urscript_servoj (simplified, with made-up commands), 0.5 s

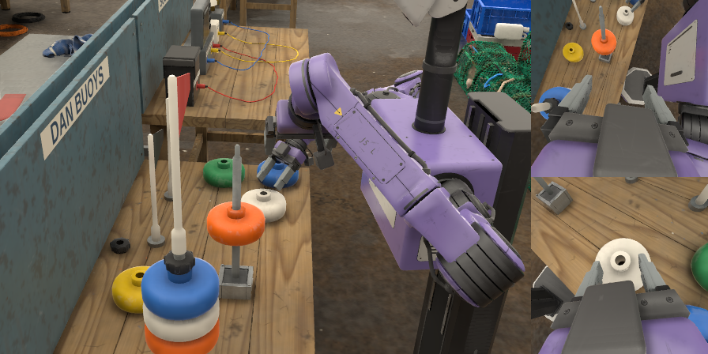R joints 93 130 57 110 -30 -53 -77, 306 -497 102, 61 46 -65, 61 -80 0, 66. L joints 141 67 83 110 3 -106 0, 353 161 546, -2 -63 -78, -100 3 0, 94. Torso joints 668. Base. Camera 541 1134 1027, -12 -87 -48, -99 12 3
right: servoj([1.6270, 2.2625, 0.9967, 1.9181, -0.5241, -0.9182, -1.3424])
right: rq_move(76)
left: servoj([2.4582, 1.1612, 1.4508, 1.9224, 0.0490, -1.8512, -0.0073])
left: rq_move(0)
set_torso([0.668])
set_base([0.000, 0.000, 0.0000])

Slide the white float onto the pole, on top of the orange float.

right: servoj([1.6960, 2.1749, 0.8677, 1.8852, -0.5525, -0.8015, -1.3936])
set_base([0.000, 0.000, 0.0001])
